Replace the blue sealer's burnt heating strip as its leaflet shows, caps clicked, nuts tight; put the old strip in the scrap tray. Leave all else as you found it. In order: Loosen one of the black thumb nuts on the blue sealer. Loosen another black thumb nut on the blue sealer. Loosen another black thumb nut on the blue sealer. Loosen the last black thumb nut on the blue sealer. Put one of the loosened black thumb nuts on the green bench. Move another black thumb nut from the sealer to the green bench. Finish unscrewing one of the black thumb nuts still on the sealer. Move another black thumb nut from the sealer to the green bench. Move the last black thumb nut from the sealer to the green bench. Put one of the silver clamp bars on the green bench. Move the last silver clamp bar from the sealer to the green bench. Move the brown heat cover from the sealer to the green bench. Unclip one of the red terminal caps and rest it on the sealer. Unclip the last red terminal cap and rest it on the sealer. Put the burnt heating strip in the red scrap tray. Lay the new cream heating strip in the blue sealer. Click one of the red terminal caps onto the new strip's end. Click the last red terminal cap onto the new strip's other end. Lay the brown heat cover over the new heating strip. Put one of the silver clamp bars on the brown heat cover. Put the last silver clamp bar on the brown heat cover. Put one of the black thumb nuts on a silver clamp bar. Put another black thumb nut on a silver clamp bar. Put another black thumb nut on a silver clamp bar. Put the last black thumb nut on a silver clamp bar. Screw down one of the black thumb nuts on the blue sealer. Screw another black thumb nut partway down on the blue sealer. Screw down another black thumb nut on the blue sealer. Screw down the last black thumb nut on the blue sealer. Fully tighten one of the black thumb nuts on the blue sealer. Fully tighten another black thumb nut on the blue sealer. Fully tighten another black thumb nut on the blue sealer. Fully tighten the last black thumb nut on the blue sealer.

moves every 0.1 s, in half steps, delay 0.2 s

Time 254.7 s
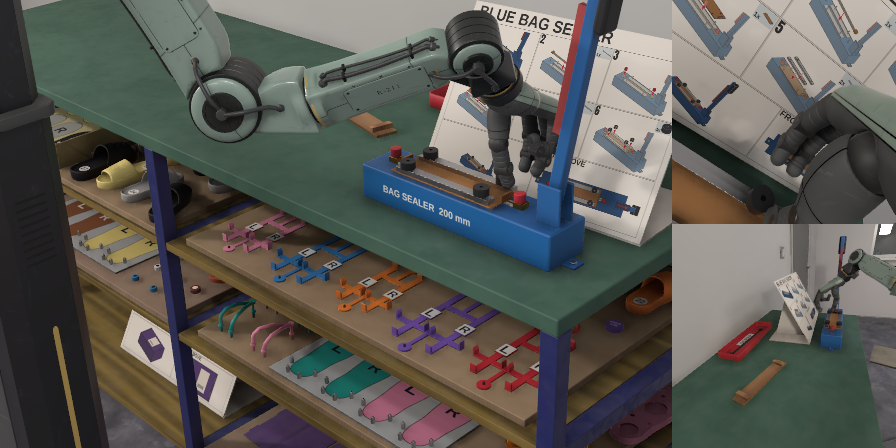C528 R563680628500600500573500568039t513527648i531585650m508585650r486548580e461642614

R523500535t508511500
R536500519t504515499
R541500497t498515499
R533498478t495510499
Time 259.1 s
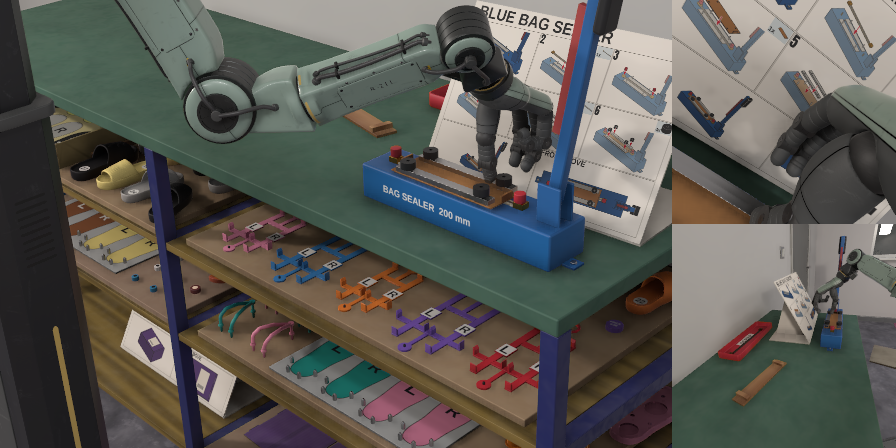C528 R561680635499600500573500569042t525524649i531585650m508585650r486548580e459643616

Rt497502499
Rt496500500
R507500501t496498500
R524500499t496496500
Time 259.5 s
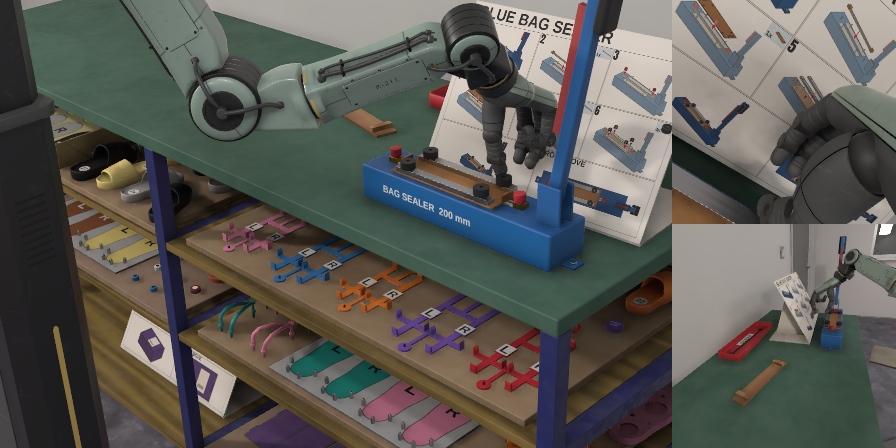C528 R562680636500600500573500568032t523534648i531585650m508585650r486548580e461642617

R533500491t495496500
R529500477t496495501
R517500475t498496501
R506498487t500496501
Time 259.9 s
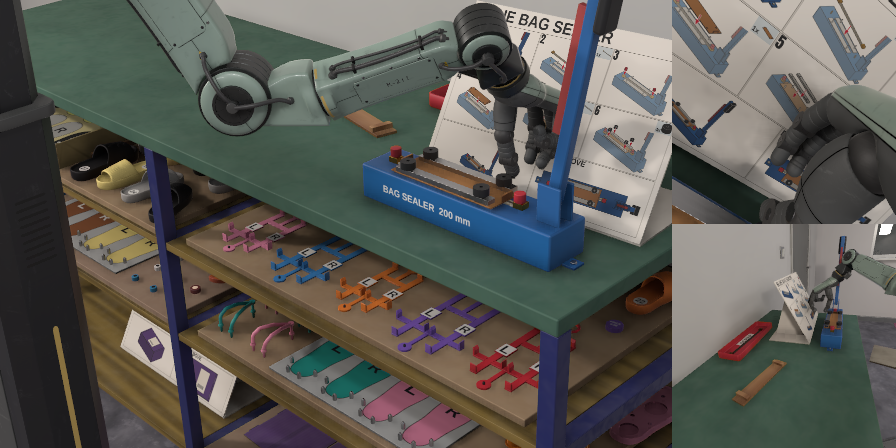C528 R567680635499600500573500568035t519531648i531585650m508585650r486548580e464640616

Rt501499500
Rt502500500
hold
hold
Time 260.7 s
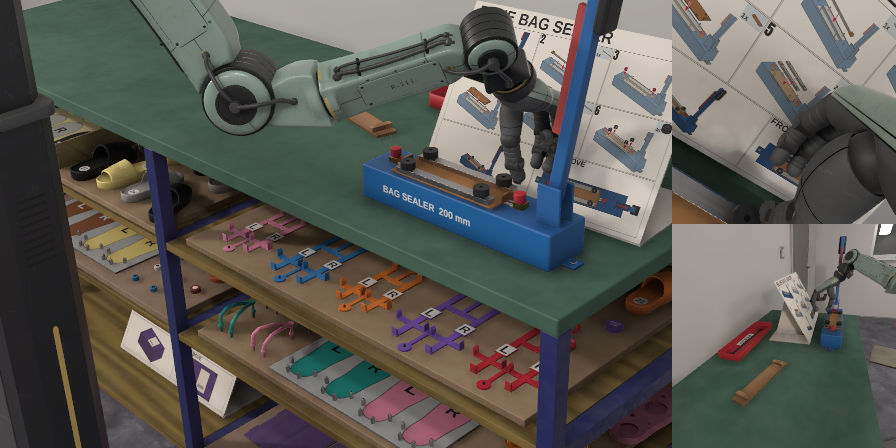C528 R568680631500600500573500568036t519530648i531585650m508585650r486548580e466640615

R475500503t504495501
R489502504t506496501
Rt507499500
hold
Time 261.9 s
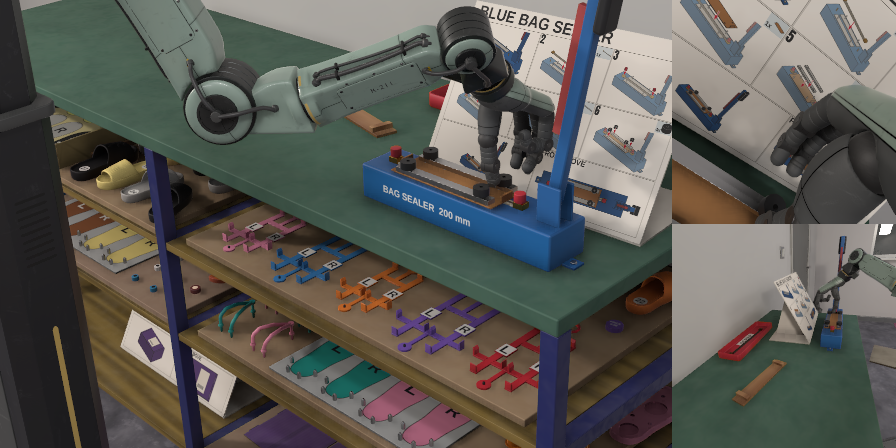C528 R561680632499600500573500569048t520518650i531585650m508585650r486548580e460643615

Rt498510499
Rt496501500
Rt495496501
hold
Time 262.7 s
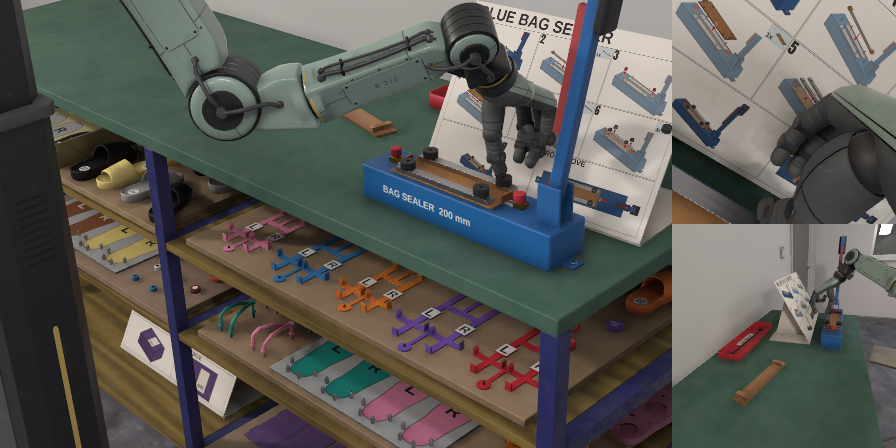C528 R563680636500600500573500568035t522531649i531585650m508585650r486548580e461642617

R500488503t497494500i500501500m500501500
R498486499t498492500i500504500m500505500
R497492497t499489500i500508500m500508500
R497496495t499486500i500510500m500510500
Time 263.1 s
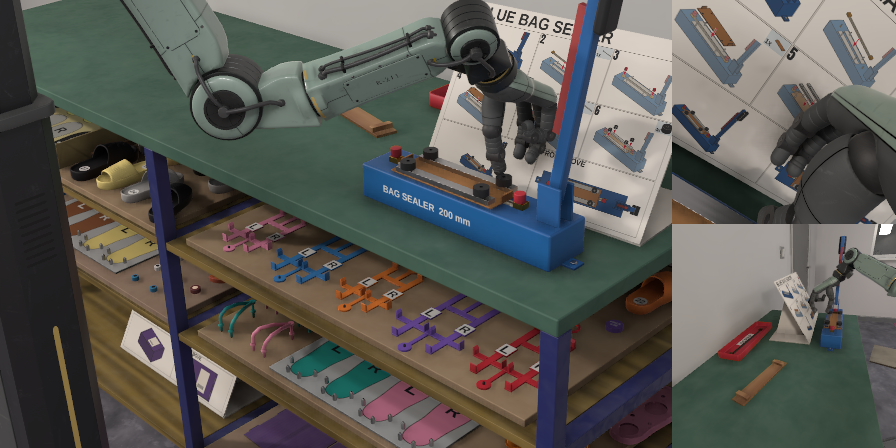C528 R563679638500600500573500568041t518525649i531585650m508585650r486548580e461642617

R495496493t499482499i500511500m500511500
R492496494t501489500i500511500m500511500
R489496494t502495500i500509500m500509500
R488496493t502500501i500506500
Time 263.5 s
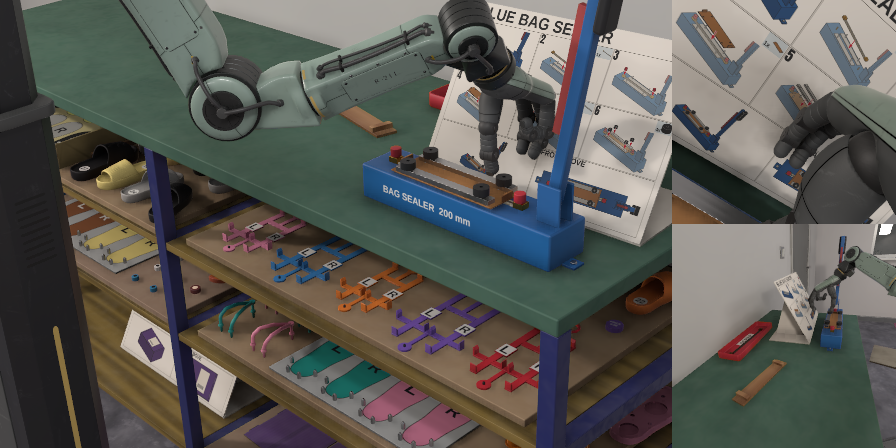C528 R562677636500600500573500568070t518508648i531598650m508598650r486548580e461642617

R488498490
R490500490m500501500
R492500491t500501500
R491502492
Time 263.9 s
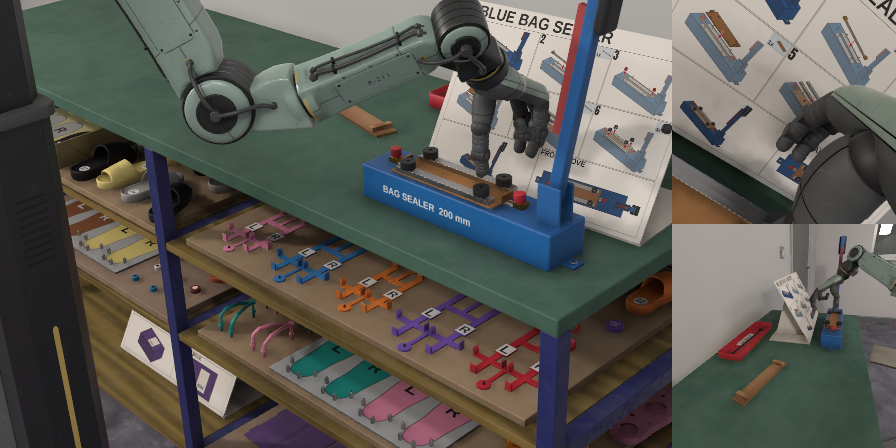C528 R559676635500600500573500568080t520506649i531605650m508605650r486548580e459643616

R489504494
R493506496
R497506497
R498512499
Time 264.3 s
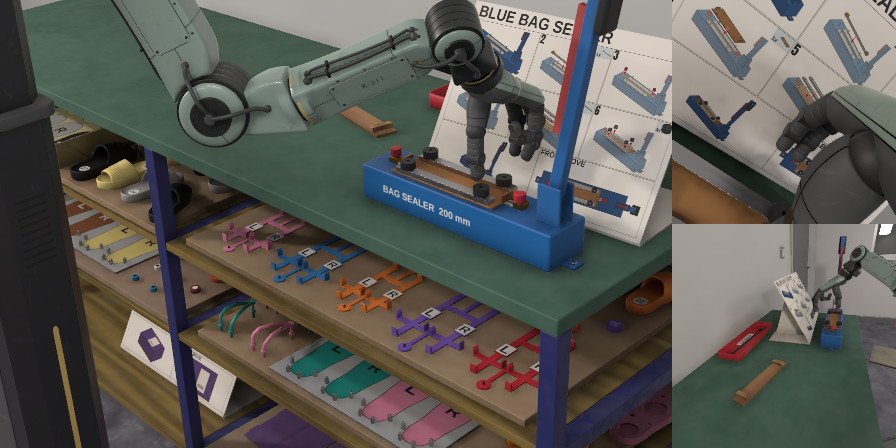C528 R557677633500600500573500568079t520507649i531605650m508605650r486548580e457644616

R501516498
R518512491
R534504481
R532500470
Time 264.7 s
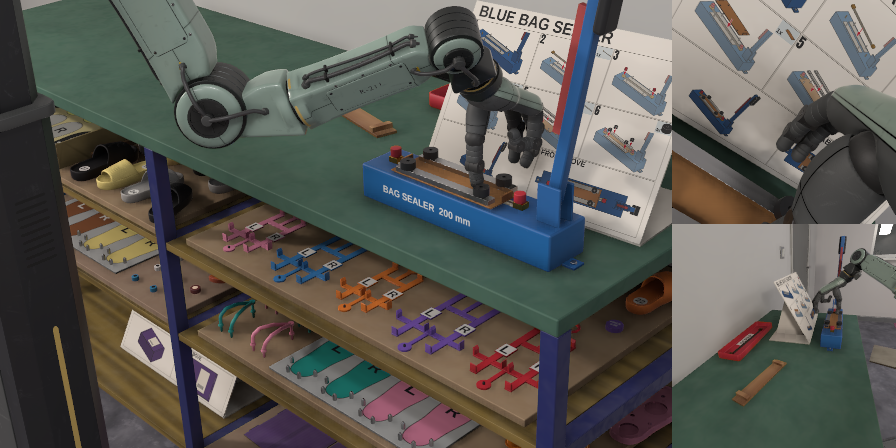C528 R557680632500600500573500568079t520507649i531605650m508605650r486548580e456644616

R519500461t496498500
R498500462
R477498468t497494499
R464498484t499494499
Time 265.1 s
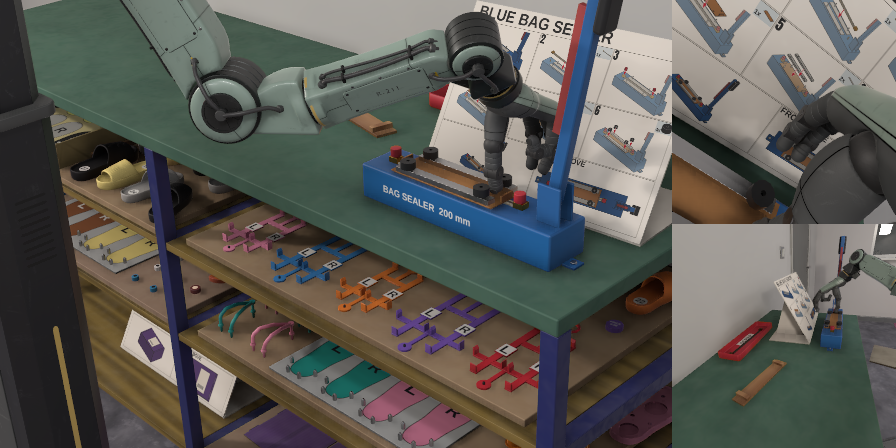C528 R563680627499600501573500568075t521511649i531605650m508605650r486548580e461642614

R463500501t501495499
R470502517
R480502530t505499500
R498500537t507502501
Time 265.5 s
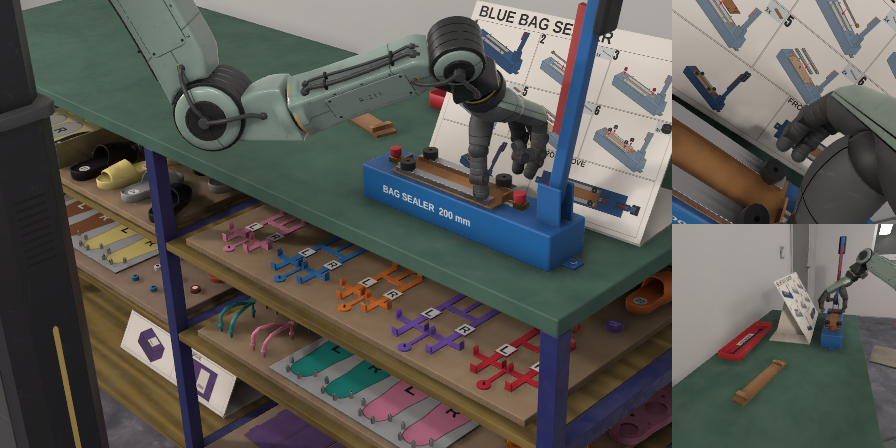C528 R556680623500600500573500569082t514504648i531605650m508605650r486548580e456644613

R515500538t508505501
R531500525t503509501
R541500507t499510501
R537498486t495510500
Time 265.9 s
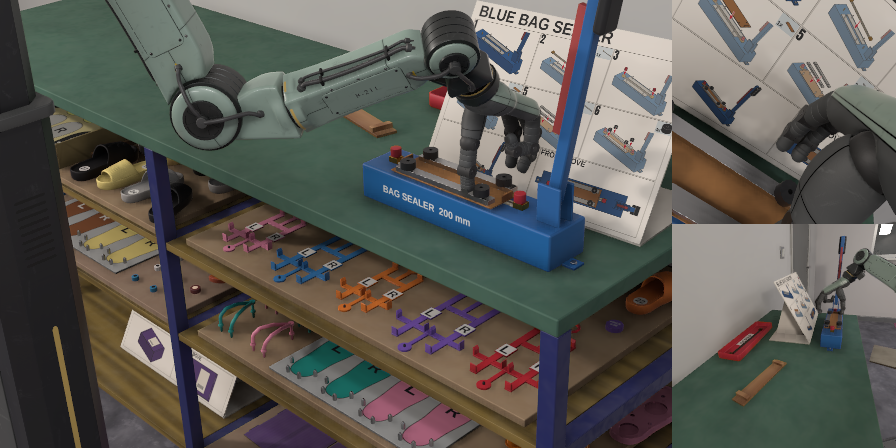C528 R556680630499600500573500568087t525499648i531605650m508605650r486548580e455645615

R524500471t490507500
R506500464t490502500
R488500467t493498500
R474500479t496495500
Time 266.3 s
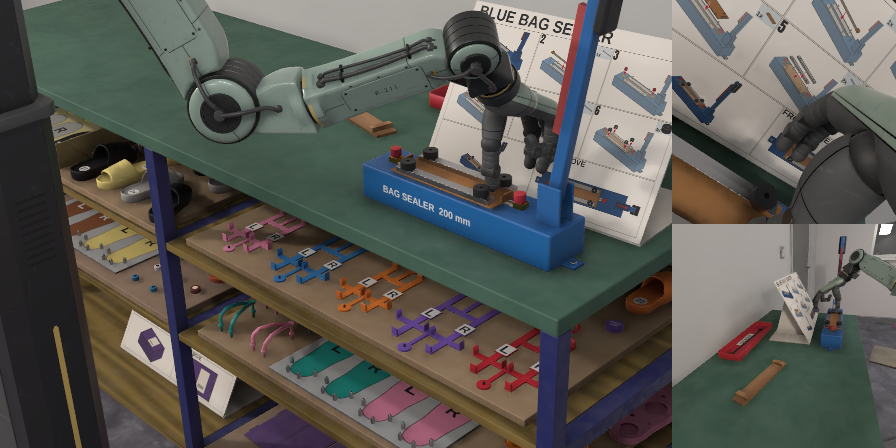C528 R562680627499600500573500568073t522514649i531605650m508605650r486548580e461642614

R464500494t499495500
R468500510t502494500
R474500525t506494500
R489500535t509498500
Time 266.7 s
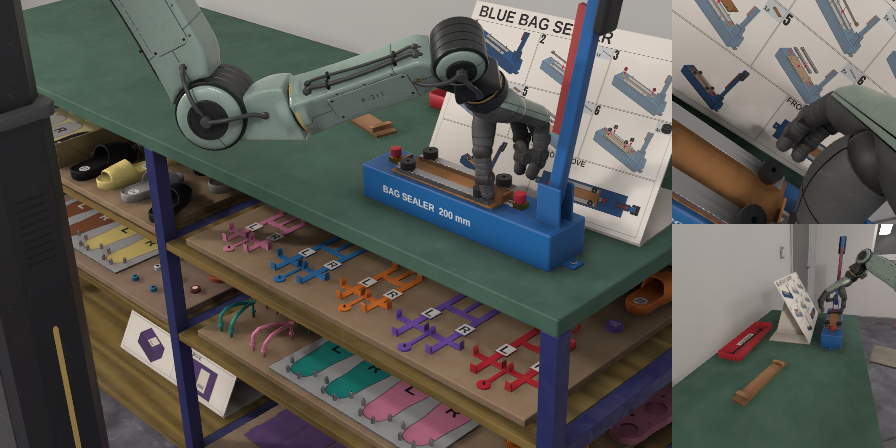C528 R557680623500600500573500569076t511510648i531605650m508605650r486548580e457644613

R507500539t511503501
R525498533t510508501
R539500519t503511501
R539500496t498511500
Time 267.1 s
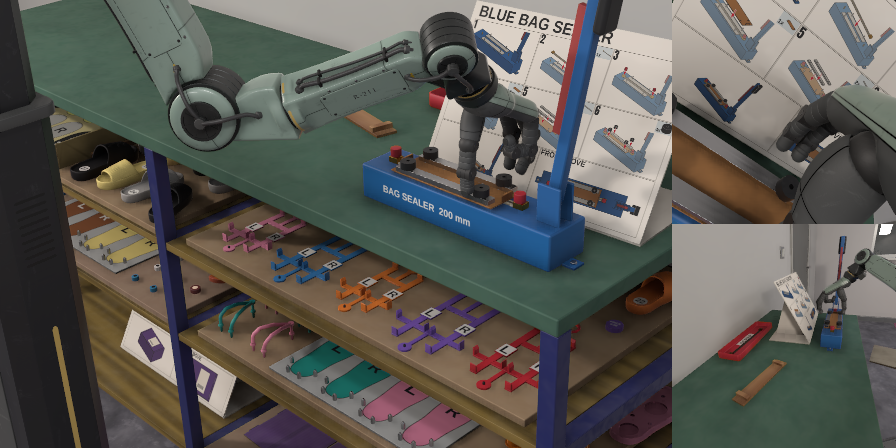C528 R555680628499600500573500569088t520498648i531605650m508605650r486548580e455645615

R532498477t494508500
R516498464t490504500
R498500465t492499500
R493500477t494495500
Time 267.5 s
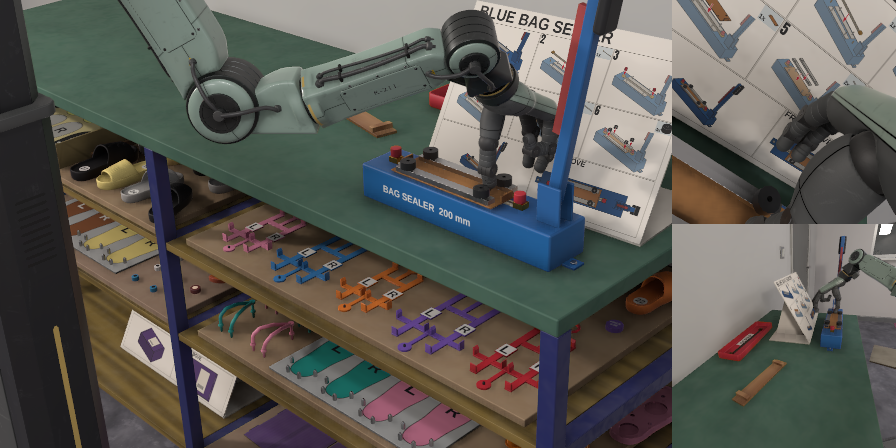C528 R562680628499600500573500568073t524513648i531605650m508605650r486548580e461642614

Rt496493500
Rt498494500
Rt501496500
R497500500t502498500
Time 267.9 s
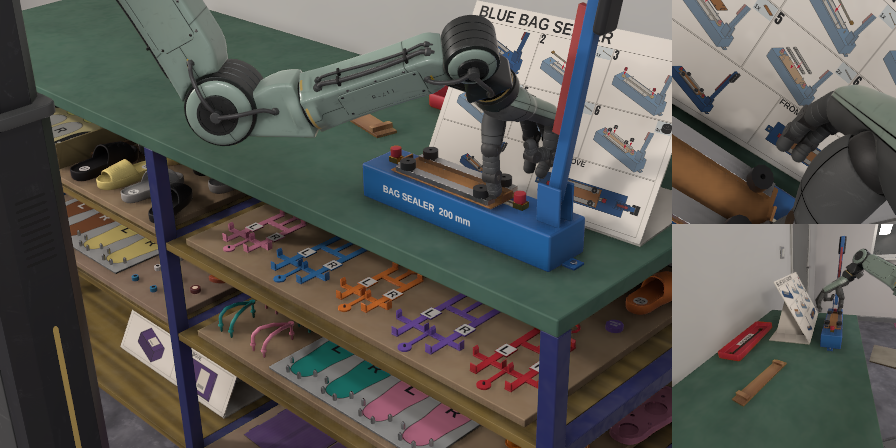C528 R561680624500600500573500568076t517510649i531605650m508605650r486548580e461642613

R485500496t503499500
R471500494
R465500505
R468500520t506498501
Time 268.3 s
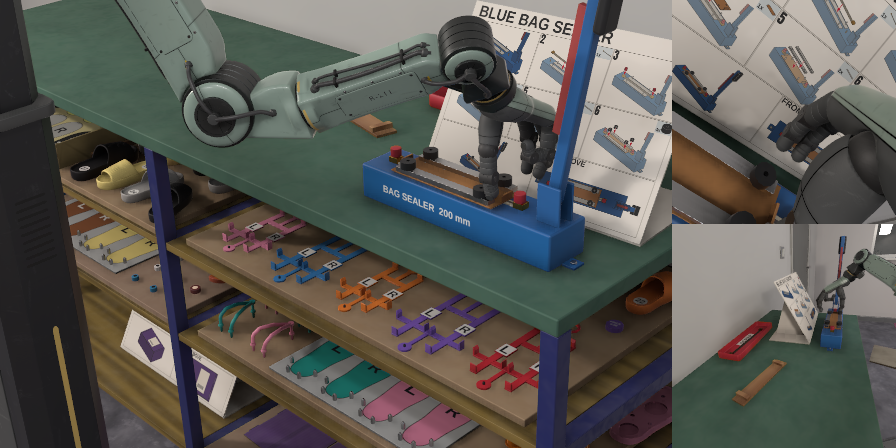C528 R560680623500600500573500569077t516509648i531605650m508605650r486548580e459643612

R479500522t508500501
Rt509504501
Rt506506501
Rt503507500
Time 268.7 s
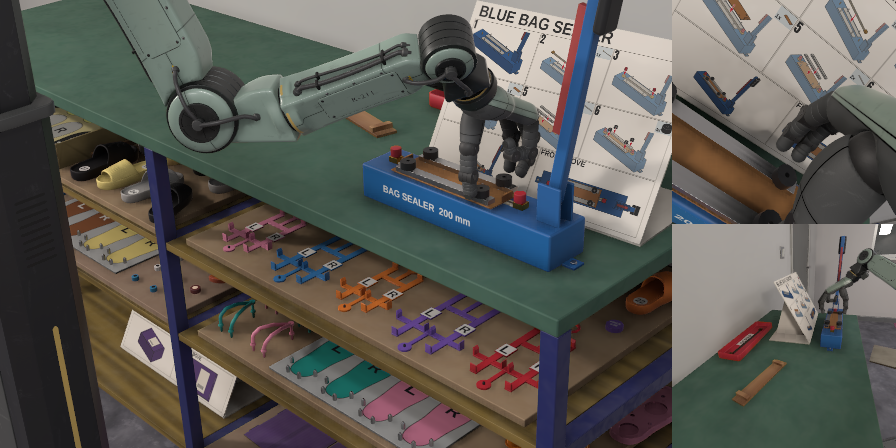C528 R554680625500600500573500569084t518502648i531605650m508605650r486548580e454645614

Rt501508500
Rt500508500
R502500510t499508500
R509500523t498508500
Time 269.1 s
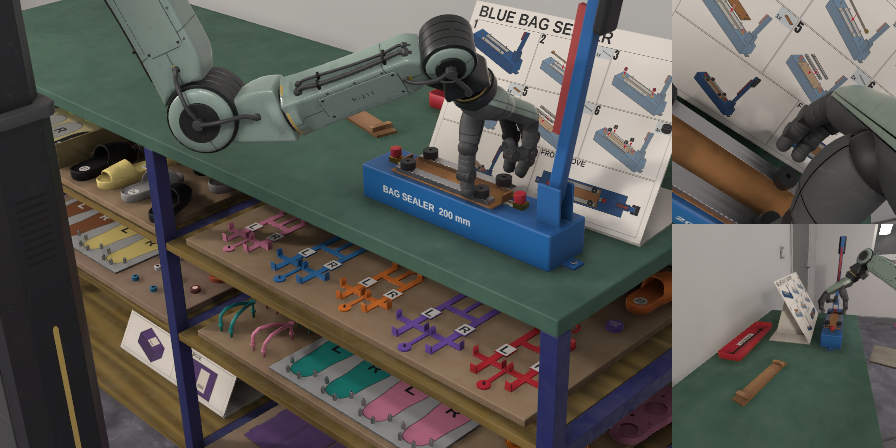C528 R554680625499600500573500568082t523504649i531605650m508605650r486548580e454645614

R517498530t497508500
R531498522t496509500
R534500512t494507500
R520498504t493504500
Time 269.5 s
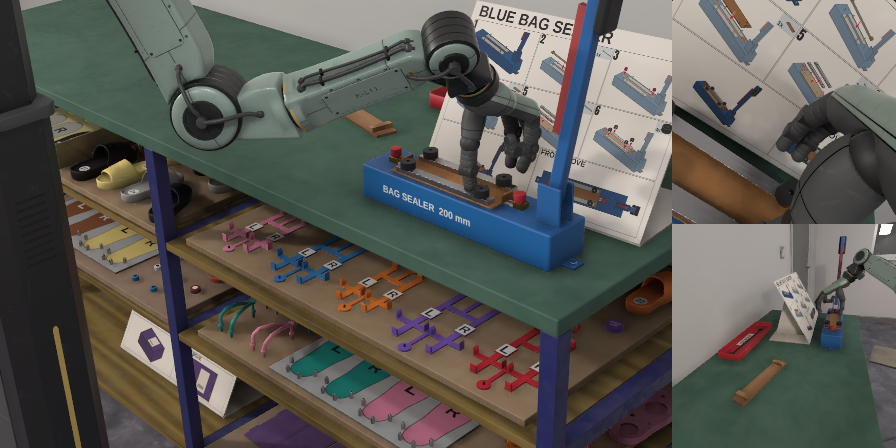C528 R555680629499600500573500568079t525507649i531605650m508605650r486548580e455645615

R506498499t497498500
R500498500t500495500
Rt501494500
R504500495
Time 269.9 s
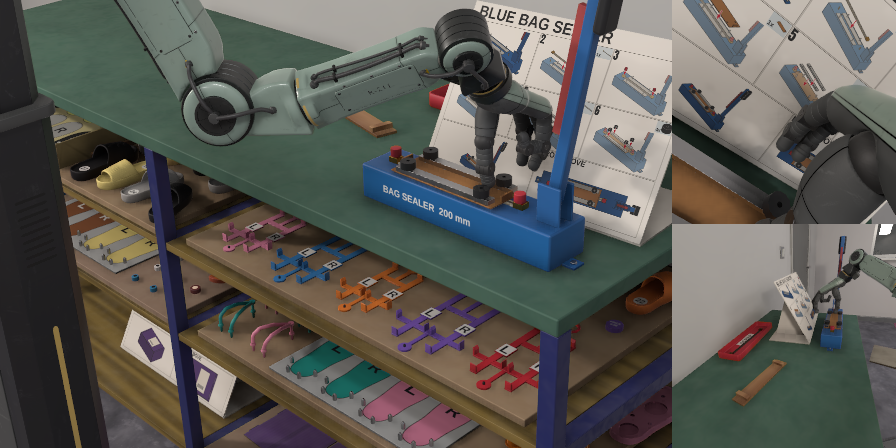C528 R560680631499600500573500568074t518512649i531605650m508605650r486548580e458643615

R515500484t501495500
R518500471
R506500464t498494500
R494502467
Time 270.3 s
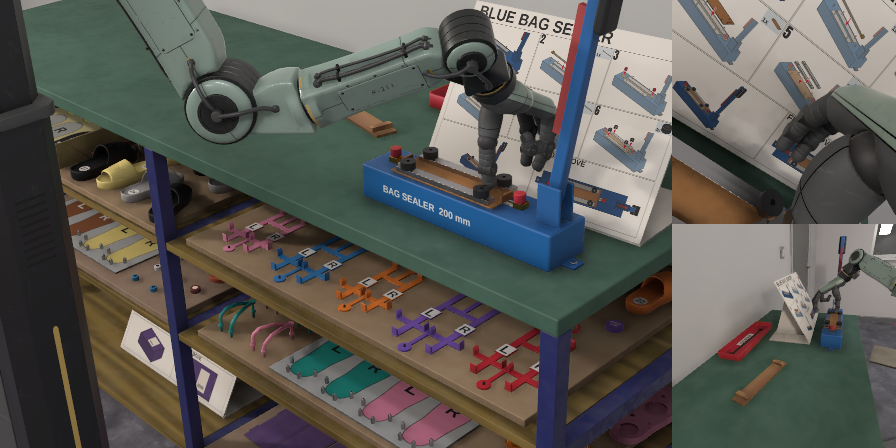C528 R561680630500600500573500568076t521510649i531605650m508605650r486548580e460643615

R492502478t495488500
Rt495484499
Rt496484499
Rt499491499
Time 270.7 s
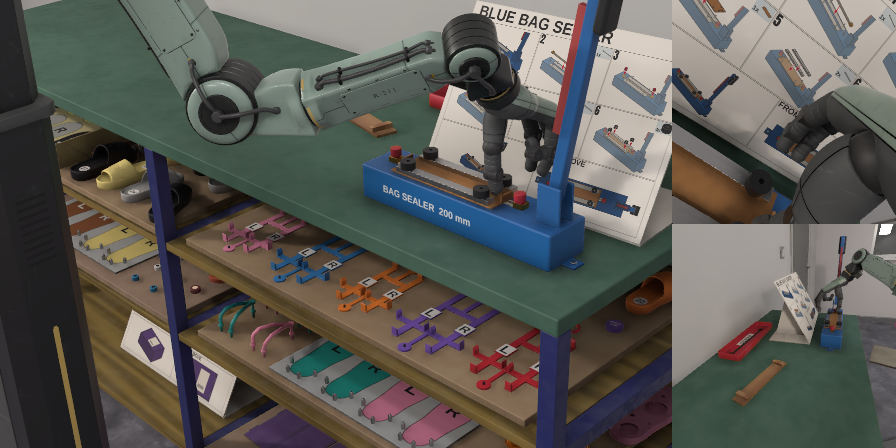C528 R562680624500600500573500568075t519511649i531605650m508605650r486548580e461642613

Rt501499500
Rt502505500
R499500502t502507500
R499500502t502506500
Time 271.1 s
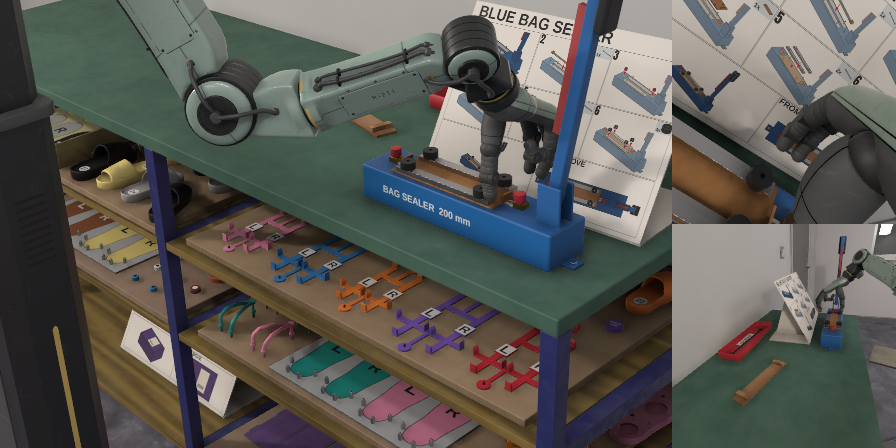C528 R562680623500600500573500568086t517500648i531605650m508605650r486548580e460642612

Rt502505501
Rt503504501
hold
Rt503503500
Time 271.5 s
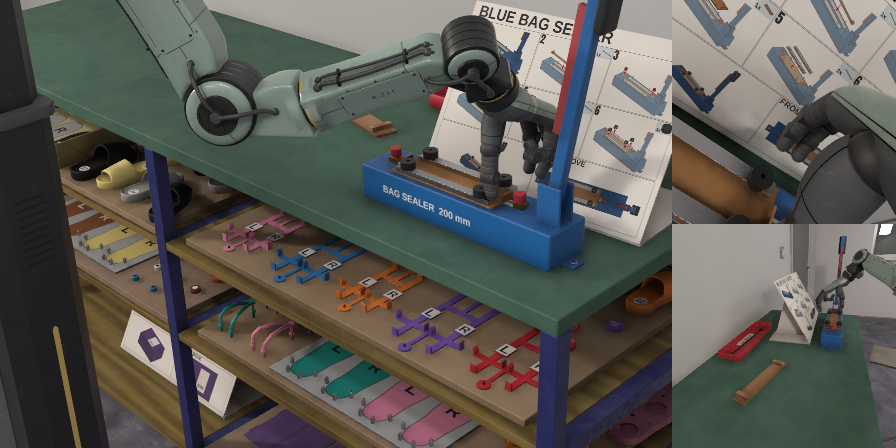C528 R561680623500600500573500569081t518505648i531605650m508605650r486548580e460642613

R487500500t503503500
R471500497
R464500507t505501500
R465500521t508497501
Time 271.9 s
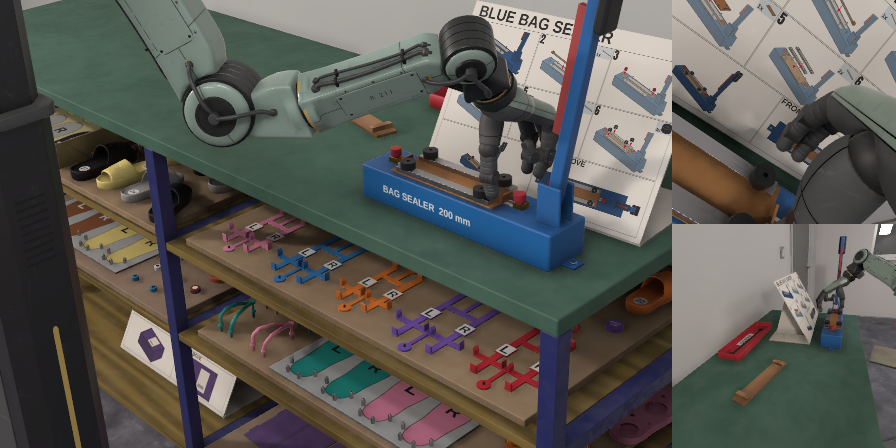C528 R560680623500600500573500569076t516510648i531605650m508605650r486548580e460643613

R472502521t514494501
Rt520493502
Rt521495501
Rt515497500
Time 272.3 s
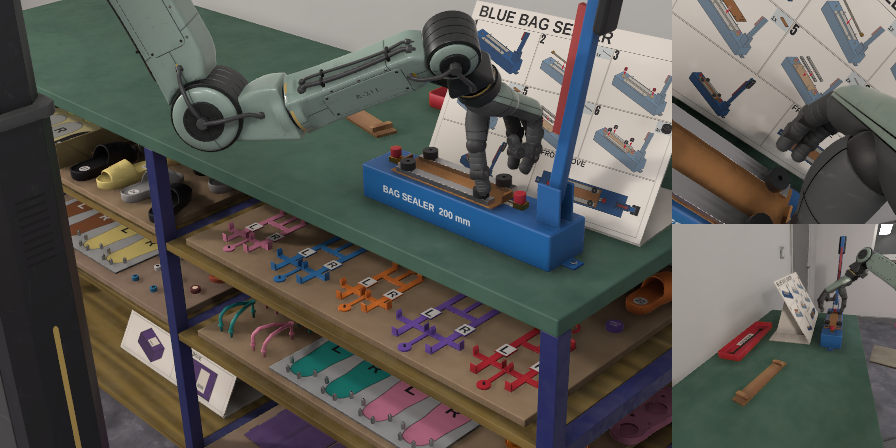C528 R556679625501600500572500569076t508510647i531605650m508605650r486548580e455644614

hold
R495504496t502501500
R487498494t492501500
R488492496t490501500
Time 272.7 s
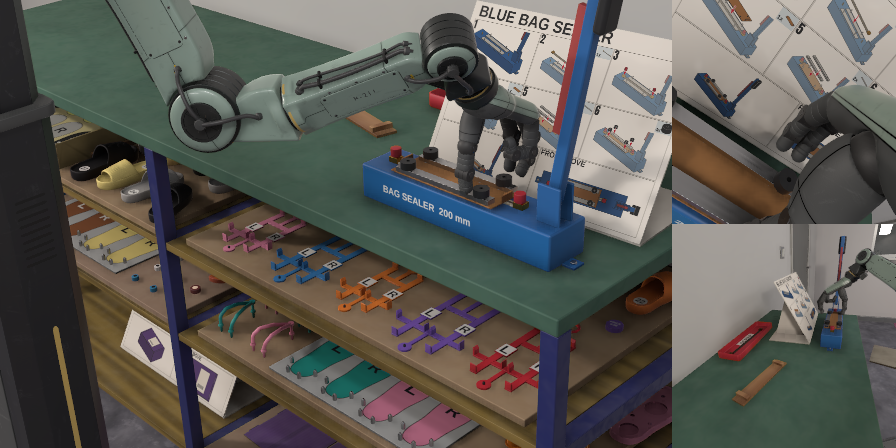C528 R554680626499600500573500569081t530505648i531605650m508605650r486548580e454645614

R494488498t492503500m500499500
R500488497500492500500t496506500i500496500m500495500
R501488496500482500500t499509500i500493500m500492500
R499490494500478500500t499511500i500490500m500490500
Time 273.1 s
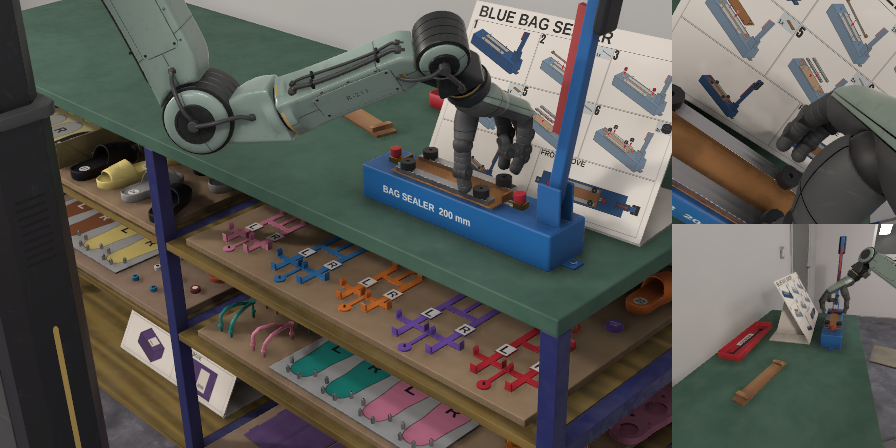C528 R552678625500600500572500569078t520507648i531605650m508605650r486548580e453646614

R495494493500476500500t500511500i500489500m500489500
R495494493500476500500t500510500i500489500m500489500
R497494495500476500500t500509500i500489500m500489500
R496496492499478502500t500509500i500489500m500493500
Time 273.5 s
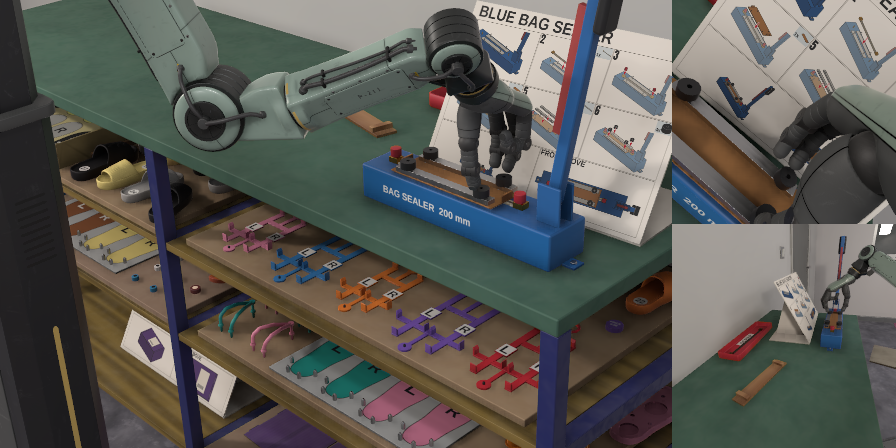C528 R552677624500600500559500581054t520520649i531593650m508592650r486548580e456644612

R498496490499478502500t500508500i500494500m500495500
R496496492502476501500t500502500i500496500m500496500
R496496492502476501500t500503500i500498500
R496498492500476500500t500505499i500495499m500497499r500500499
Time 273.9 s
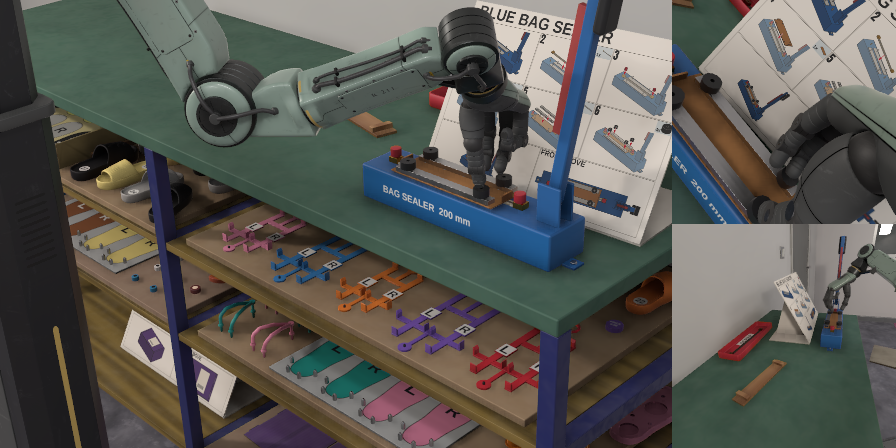C528 R551676622500600500544500590033t520530649i531582650m508583650r486548580e461642610

R495500493500476500500t500499500i500499500m500499500
R495500493500478500500t500499500
R496502492500478500500t500499500
R496502492500476500500t500501500
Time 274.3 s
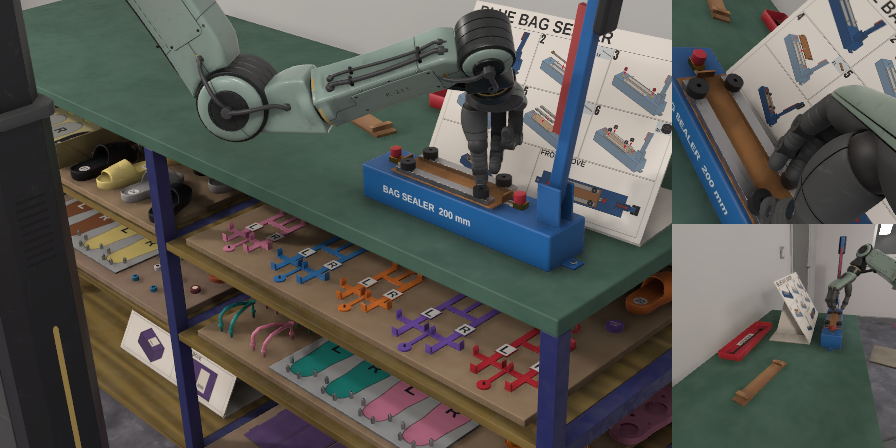C528 R550675621500600500526500597028t520532648i531579650m508580650r486548579e466639608

R496504492499476502500r500500501
R497508495499478502500
R498512496500478500500
R498518499500486500500
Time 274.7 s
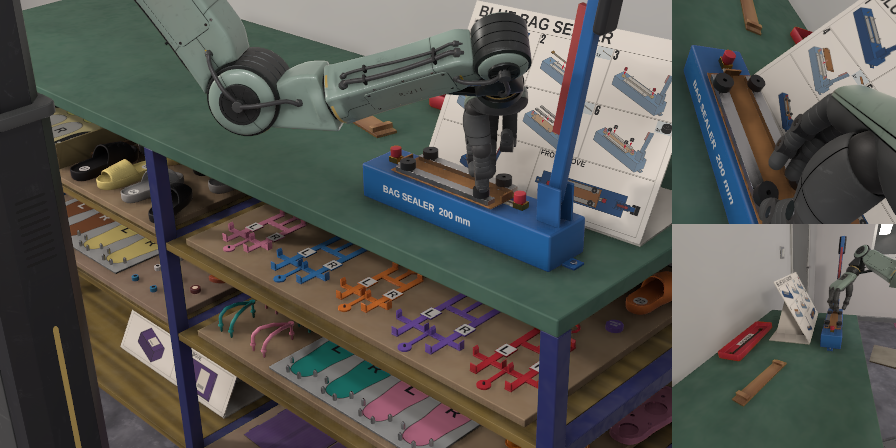C528 R549676619500600500508500600029t520532648i531579650m508580650r486548580e470637607

R498518499i500498500m500499500
R498512499t500503500i500495500m500495500
R500506500t500504500i500494500m500495500
Ri500494500m500495500
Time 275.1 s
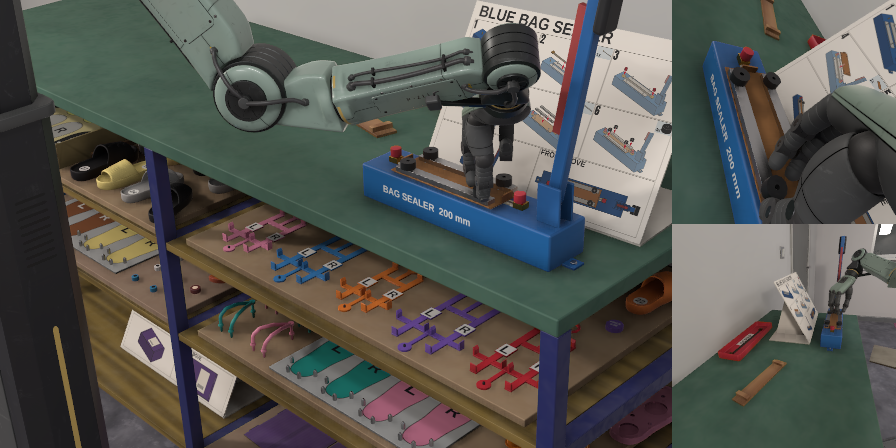C528 R549680618499600500500500600028t520532648i531579650m508579650r486548580e472635607

Rt499500501i500494500m500495500
Rt500499500i500494500m500495500
Rm500495500
Rt500506499i499496499m500498499r500500499
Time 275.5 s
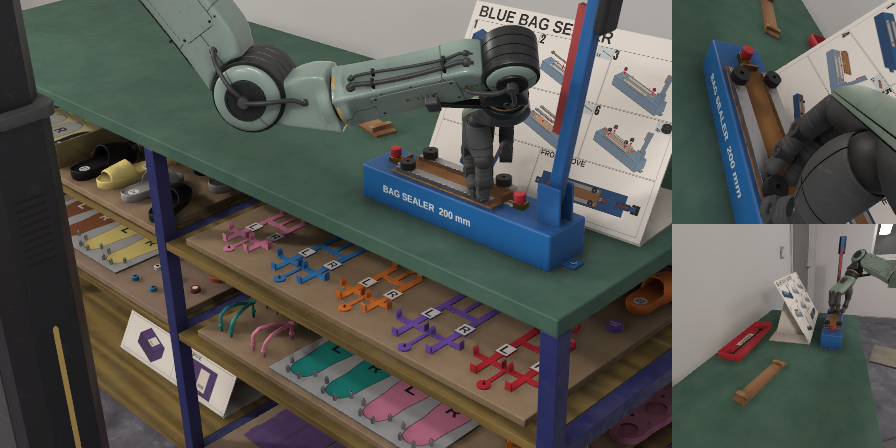C528 R549680618500600500500500600020t520534649i531572651m508573650r486548580e472635607

R500504497500502500500t502522494i498490496m499492496r500500497
R500504497500530500500t503536487i497483493m499486492r500500496
R501502498500568500500t505540483i496480491m499483491
R500502500498586499500r500500496
R502502501498586499500t507538484i495480492m498481491
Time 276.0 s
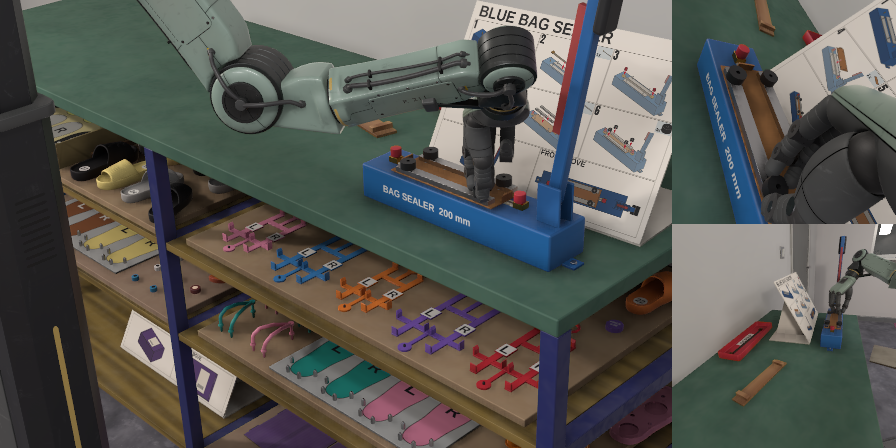C528 R549680618499600500509500600014t519537648i531570650m508570649r486548577e469637607

R503502500500584500500t511537484m498479490r500500497
R504502498500580500500t513538484i497481492r500501497
R504502498498576499500
R501502498498574499500t515538484m497479489r500501497
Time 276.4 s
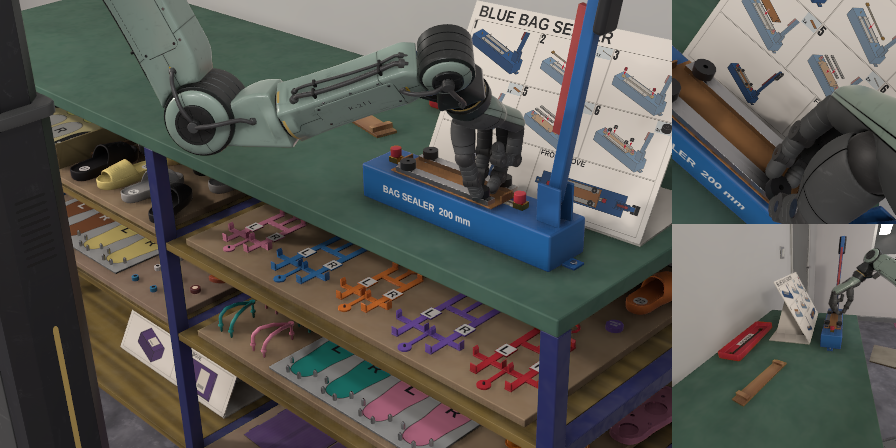C528 R548680619499600501567500574013t513538648i530568650m507572650r486548573e452646611

R500502497500572497500
R500502497498568499500t518538484m497478489r500501497
R501502498498566499500
R501502498500552500500t522535485m498477488r500501498
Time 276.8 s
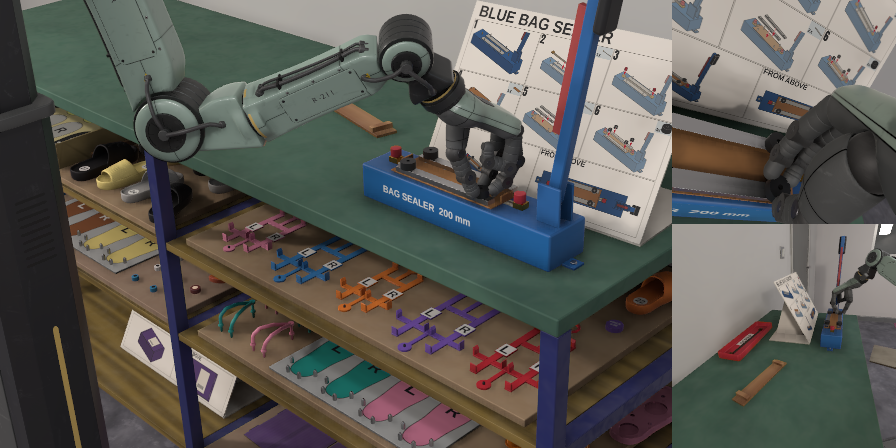C528 R549680619500600501596500528010t509540647i532566649m508572650r486550570e440649616

R498502499500526500500t524536484r500501499
R497502500
Rt526536484i495482492m493476487
hold
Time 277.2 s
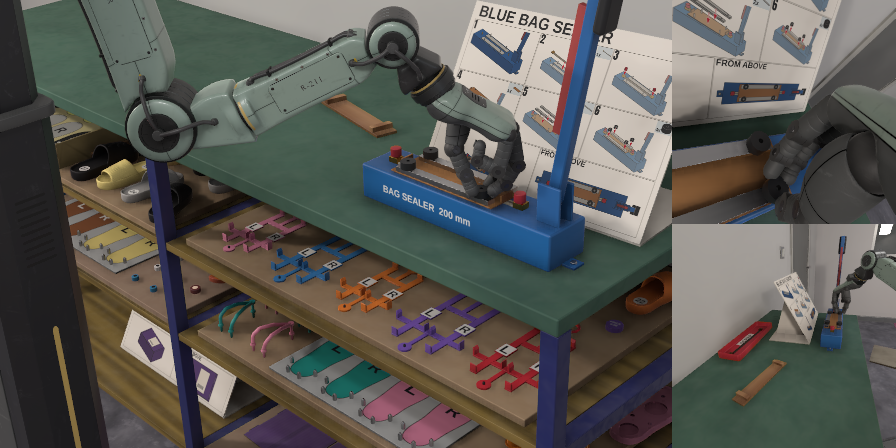C528 R549680618500600500600500492009t508541646i532567649m513572650r486551568e437650619

Rt510514496i498494498m496489495
Rt494496501i501504502m501502501
R493510505i501505502m501503501
R495510503t495495500m502504500
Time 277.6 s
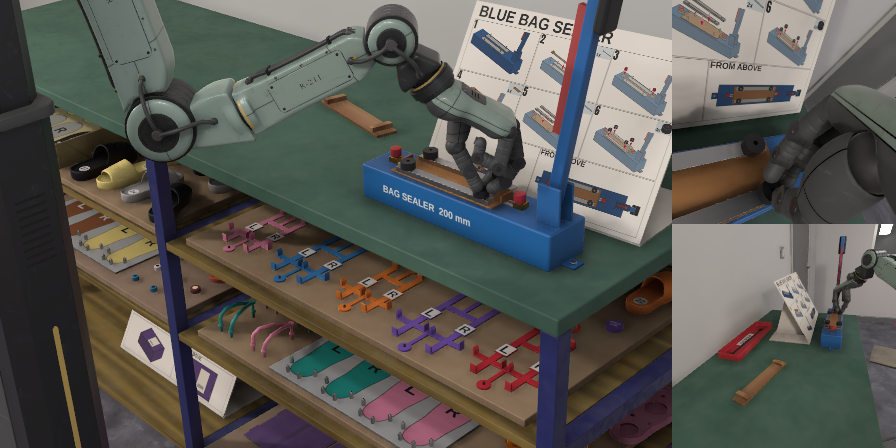C528 R550679617501600500600499492001t514546646i531563648m512569649r486551567e437650619

Rt497494500i501505501m501503500
Rt499495500i501505501m501503500
Rt500494500i501510500m501507500r500500501
Rt506491502i500516501m500510500r500498506
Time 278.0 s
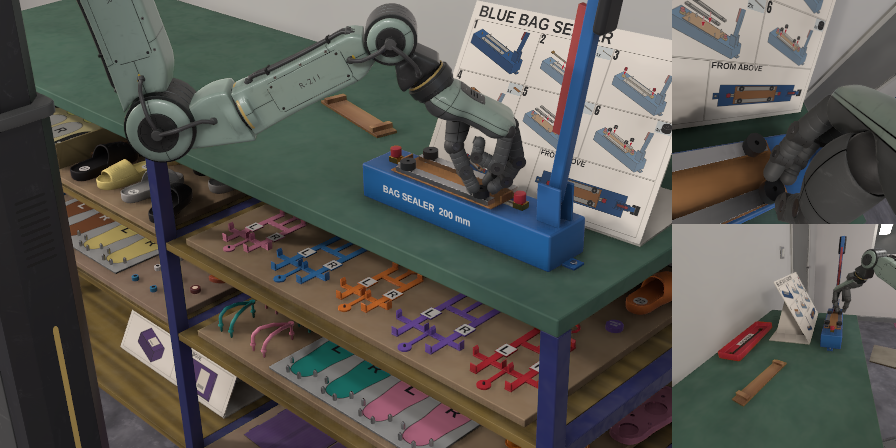C528 R549679618501600500600499491008t508542646i531565649m513572649r486551567e437650619

R499504502500484500500t510491502i499516500m497509500r500499506
R500500500500458500500t509495502i499507500m496503500r500499506
R500500500500442500500t505500501i499500500m497500501r500499506
R501500498502434501500t502501501i499497501m497499501r500499506
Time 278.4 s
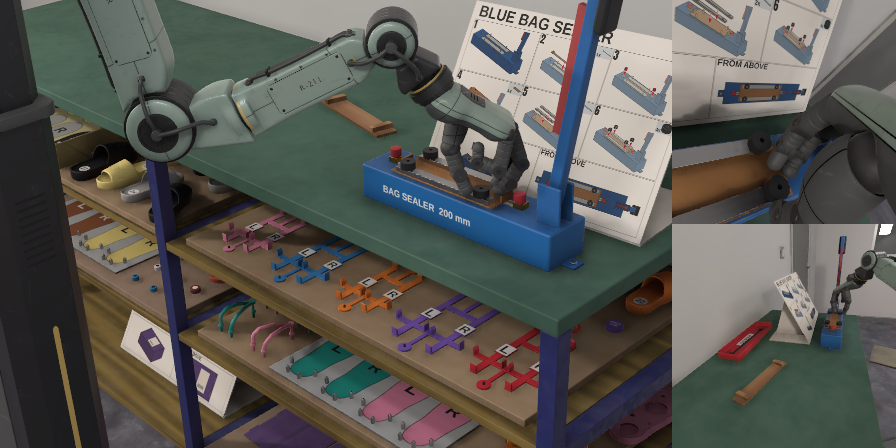C528 R549680618500600500600500497029t513533647i532581650m513581649r486550572e437650619

R501500498502432501500m497499501r500499504
R500500500500430500500t501501500m499499500
R500500500500426500500i500499500
R500498500502422501500
